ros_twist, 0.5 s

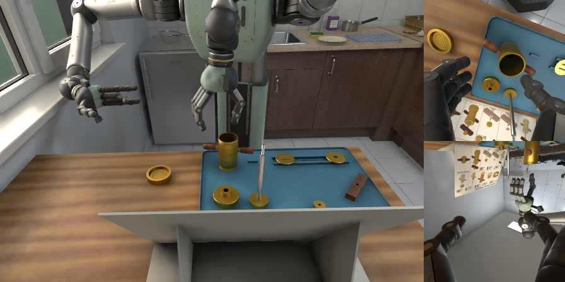R 479 -250 165, 34 94 0, -94 34 0, 86, tips 0 -53 145, 23 102 129, 0 51 146, -23 102 129. L 456 79 163, 8 -5 -100, -56 82 -9, 73, tips 0 49 145, 23 -43 147, 0 -41 147, -23 -43 147. Base. Camera 1038 292 505, -78 -31 -55, -35 94 -3

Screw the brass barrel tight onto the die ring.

right_twist: {linear: {x: 0.000, y: 0.000, z: 0.000}, angular: {x: 0.00, y: 0.00, z: 0.00}}
right_gripper: {position: 0.086}
right_thumb: {thumb_x: 0.000, thumb_y: 0.000, thumb_z: 0.000}
right_index: {index_x: 0.000, index_y: 0.000, index_z: 0.000}
right_middle: {middle_x: 0.000, middle_y: 0.000, middle_z: 0.000}
right_ring: {ring_x: 0.000, ring_y: 0.000, ring_z: 0.000}
left_twist: {linear: {x: -0.023, y: 0.040, z: -0.038}, angular: {x: 0.03, y: 0.15, z: 0.45}}
left_gripper: {position: 0.068}
left_thumb: {thumb_x: 0.000, thumb_y: -0.006, thumb_z: 0.000}
left_index: {index_x: 0.000, index_y: 0.005, index_z: 0.000}
left_middle: {middle_x: 0.000, middle_y: 0.003, middle_z: 0.000}
left_ring: {ring_x: 0.000, ring_y: 0.005, ring_z: 0.000}
cmd_vel: {linear: {x: 0.000, y: 0.000}, angular: {z: 0.000}}
